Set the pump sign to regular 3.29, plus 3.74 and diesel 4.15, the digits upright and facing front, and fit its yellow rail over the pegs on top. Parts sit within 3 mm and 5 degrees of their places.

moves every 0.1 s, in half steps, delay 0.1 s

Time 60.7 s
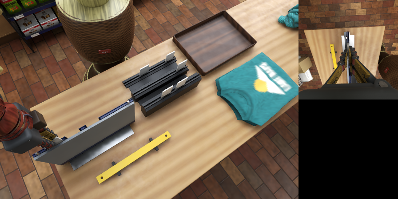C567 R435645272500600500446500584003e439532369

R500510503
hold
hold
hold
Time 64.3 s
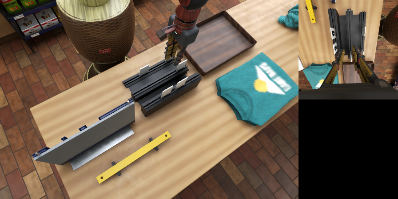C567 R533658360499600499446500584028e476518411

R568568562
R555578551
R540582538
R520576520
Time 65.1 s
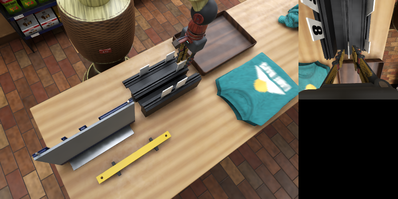C567 R546683371500600500446500584028e493530406

hold
hold
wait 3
R496498501
hold
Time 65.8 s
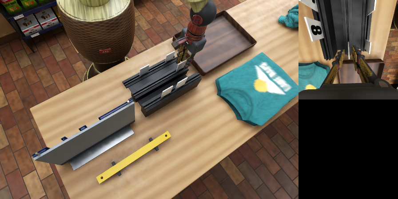C567 R546683370500600500446500584028e493530406

hold
R497496502
hold
hold
R498496501500500500472
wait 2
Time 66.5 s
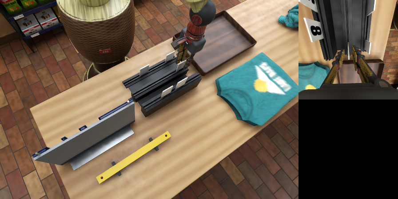C567 R546683370500600500446500584028e493530406

hold
hold
hold
hold
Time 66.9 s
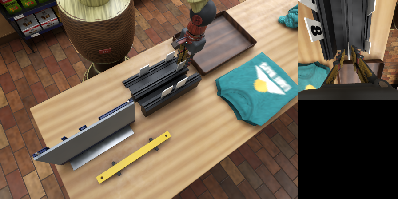C567 R546683370500600500446500584016e493530406

hold
hold
hold
hold
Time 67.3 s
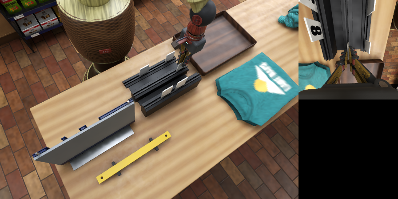C567 R546683371500600500446500584003e493530406

hold
R497484500
R494468499
R485448489
R469436475
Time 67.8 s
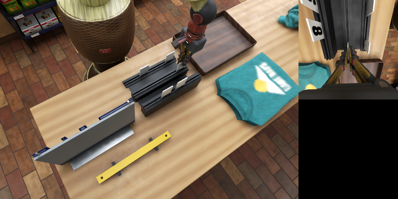C567 R546680370500600500446500584003e490527407

R452428458
R440426445
R434426437
R430428435
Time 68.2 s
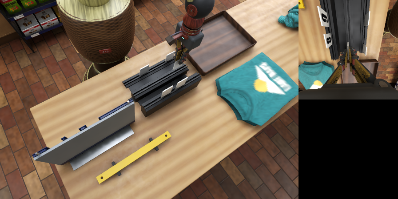C567 R536666361501600500446501584003e478520408

R427432434
R426434433
R424436430
R422438428
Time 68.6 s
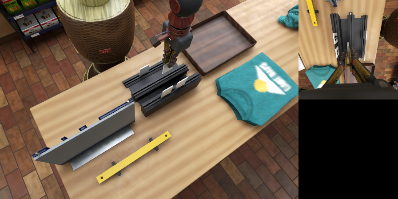C567 R522653347501600500446500584003e468515409

R422442428
R421446429
R421448426
R418450426
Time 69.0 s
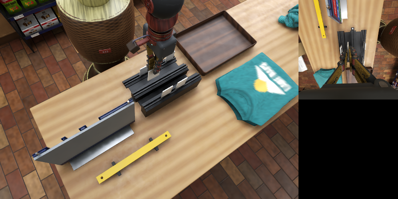C567 R506641333501600500446500584003e461513407

R416454423
R416460423
R416466423
R415470421
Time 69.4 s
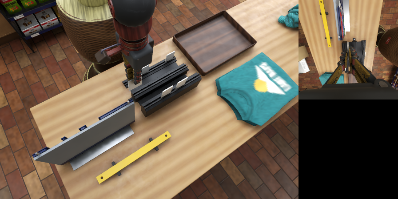C567 R490633317501600500446500584003e456514402

R414478419
R414486419
R417496424
R423504432
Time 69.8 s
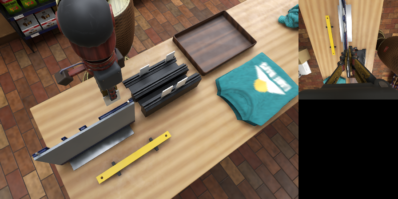C567 R473629301501600501446500584003e452517393

R441508447
R458508464
R476506481
R486502491
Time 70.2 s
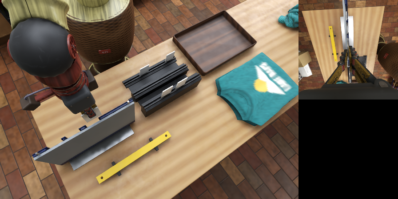C567 R462631290501600501446500584003e449520386

hold
R498498501
hold
hold
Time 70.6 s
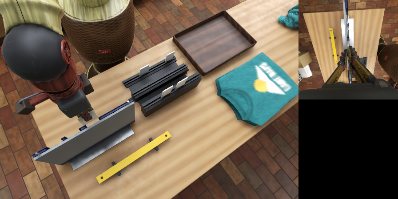C567 R461632289500600500446500584003e449520386

R498498501
R498500501
R497508502
R498518504
R498522504
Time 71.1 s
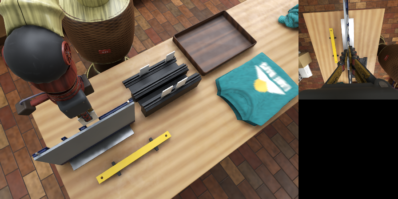C567 R461633289500600500446500584003e449521385

R500520503
R500520503
R500522503
R498530501
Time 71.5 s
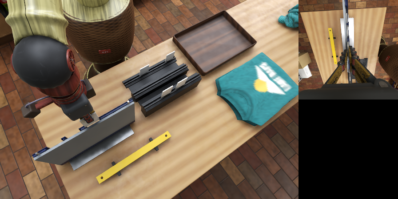C567 R461638290500600500446500584003e449522383

R498538501
R498536501
R498524501499500498522
R498510501
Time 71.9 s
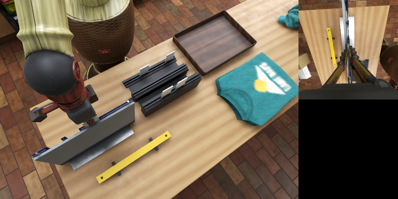C567 R461646289500600500446500584003e450524380

hold
hold
hold
R498498504
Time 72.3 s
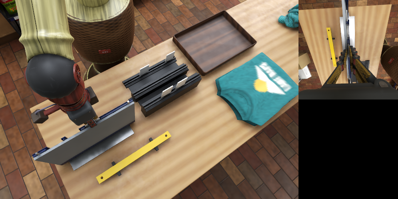C567 R461647289501600500446501584015e450525380

hold
hold
hold
hold
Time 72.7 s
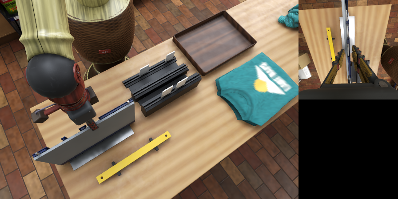C567 R461647290501600500446501584028e449524380

R500484503
R500472507
R507462520
R517462540
R531474562
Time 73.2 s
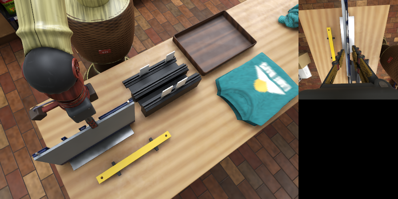C567 R462642292501600500446501584028e450521385

R542492581
R549514593
R548524596
R547532595
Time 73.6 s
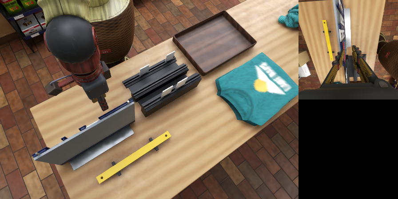C567 R471642308500600499446501584028e452516397

R546536593
R545542591
R545544591
R543546590
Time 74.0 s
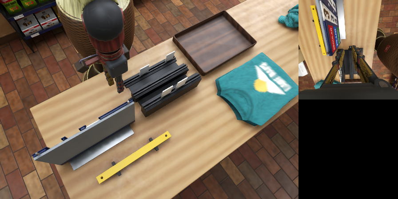C567 R481650327500600499446501584028e455515405

R543548590
R542552588
R543554585
R540558585
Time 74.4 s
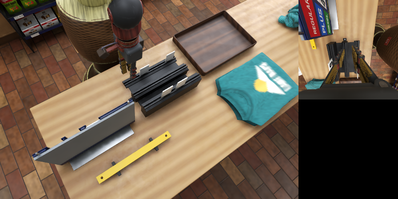C567 R490661345500600499446501584028e459515409

R539560583
R538564579
R537570574
R528572559
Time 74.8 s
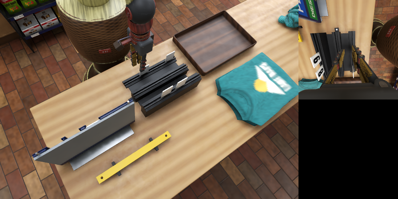C567 R499674361500600499446501584028e466519409

R518570541
R508562521
R502550509
R498532501
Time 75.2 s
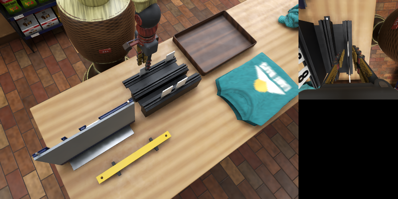C567 R503688368500600500446500584028e473526403

R498516501
R500504500
hold
hold
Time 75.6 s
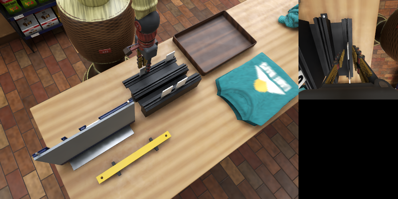C567 R503692368501600500446500584028e475527401

hold
R497496500500500500472
hold
hold
hold
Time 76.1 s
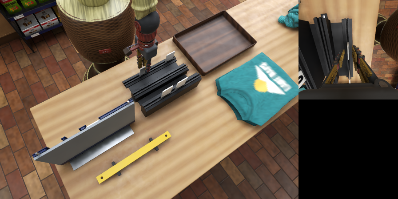C567 R503692368501600500446500584026e475527401

hold
hold
hold
hold
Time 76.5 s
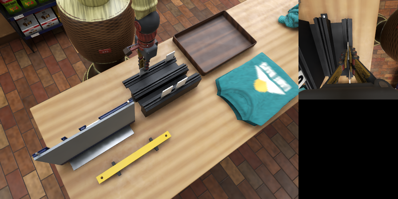C567 R503692368501600500446500584003e475527401

hold
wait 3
R497484502
R497470500
R489454485
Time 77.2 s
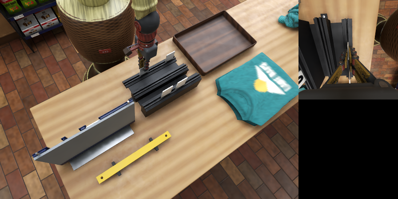C567 R502691368501600500446500584003e473526403

R476446468
R461440447
R452436428
R445436419
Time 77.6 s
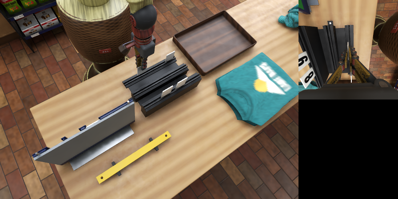C567 R497680360501600500446501584003e465521405

R445436414
R443438413
R443438413
R442440414
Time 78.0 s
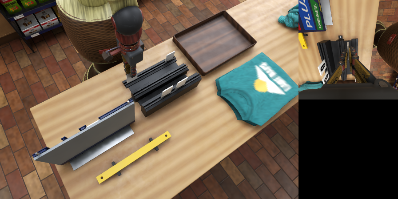C567 R487668343502600500446501584003e458518404

R442442414
R442442414
R442442411
R442444411
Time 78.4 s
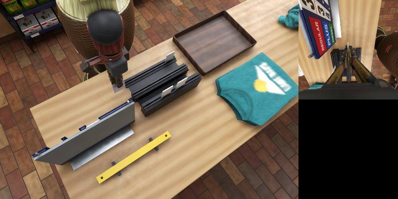C567 R475656325501600500446500584003e453517400

R442444411
R441444412
R441446412
R441446412
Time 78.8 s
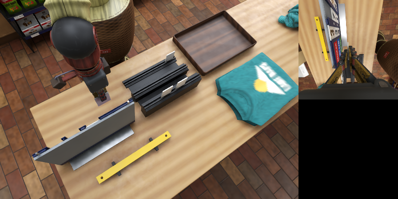C567 R464645307501600500446500584003e449518392

R442448414
R444452417
R449456423
R459466441
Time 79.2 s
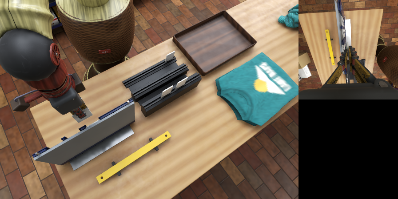C567 R452636289501600500446500584003e445522383

R472478458
R483488477
R492494489498500501500
hold
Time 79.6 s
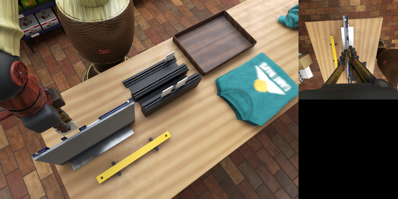C567 R447632281501600500446500584003e444524379

R500498500
hold
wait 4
R501496504
hold
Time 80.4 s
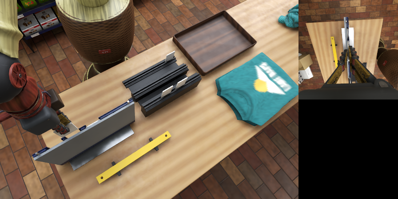C567 R447632280501600500446500584003e444524379

hold
hold
R500508503
R501518502
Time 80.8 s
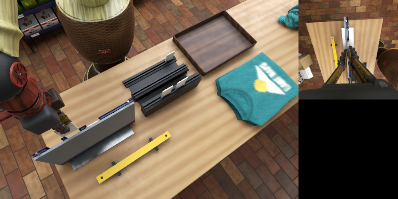C567 R447632280501600500446501584003e444524379

R501524502
R500522500
R500520503
R498520504
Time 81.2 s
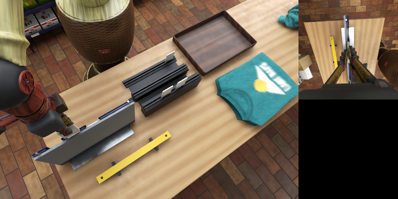C567 R447638280501600500446500584003e444526377

R500528503
R500538503
R500536503
R500526503500500500522
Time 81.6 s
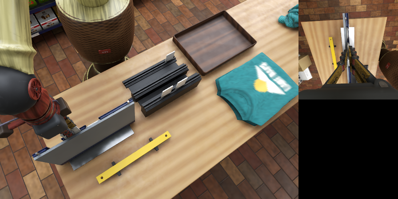C567 R447645280500600500446500584003e444528375

R500510503
hold
hold
hold
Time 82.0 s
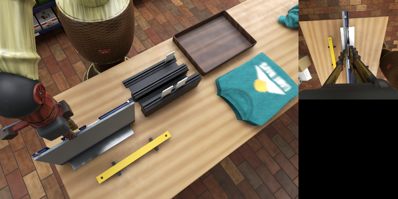C567 R447647281500600500446500584018e444528374

hold
hold
hold
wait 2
R501484502
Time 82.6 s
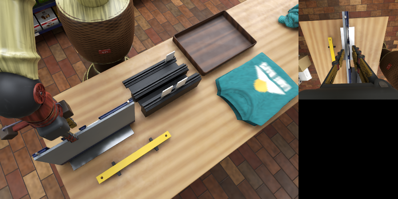C567 R447647280500600500446500584028e444528374

R506472505
R523458518
R546456536
R569458551
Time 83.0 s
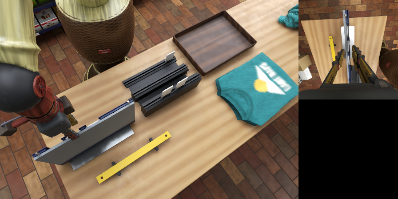C567 R452640283501600500446500584028e446525379

R585466559
R592478564
R593484563
R593492563
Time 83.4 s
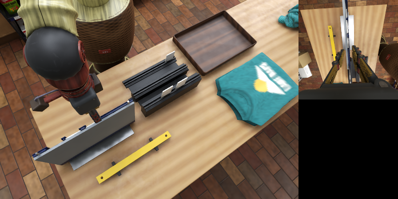C567 R470636295500600499446500584028e452519389

R593496563
R593502566
R592506564
R592514564
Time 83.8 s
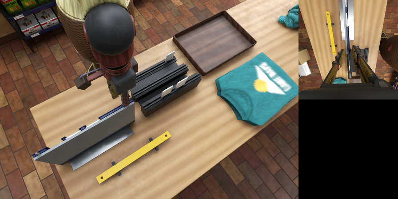C567 R489636308500600499446500584028e458517396

R591520563
R588526562
R587532561
R583542559
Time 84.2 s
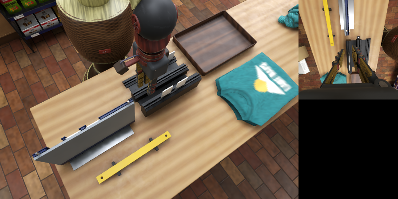C567 R508642320500600500446500584028e465517399

R579554554
R568568549
R556582543
R540590530
